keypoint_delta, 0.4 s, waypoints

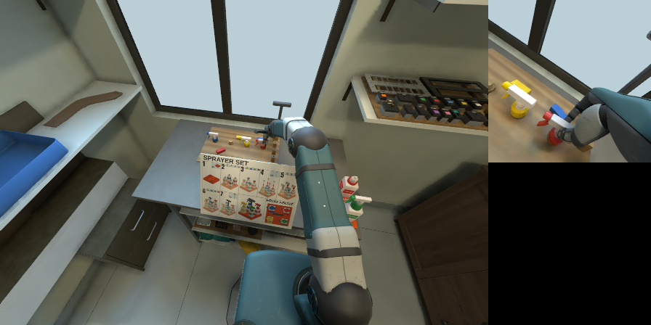R 116 753 750, -19 98 4, 19 0 98, 2, tips 15 34 124, 16 59 126, 6 44 73. Base. Camera 825, 0 79 61, 100 0 0

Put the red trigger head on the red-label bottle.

R479499505545505496535505488t501511496i501490496m500500496 B500500500
